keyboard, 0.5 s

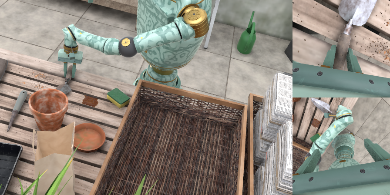R -149 780 1465, 0 100 0, -51 0 86, 110. L -202 1199 1414, 0 97 -26, -100 1 3, 27. Camera 1217, 10 67 73, 99 -15 0

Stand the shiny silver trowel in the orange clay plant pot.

L> a2 r15 w3 i1 x10
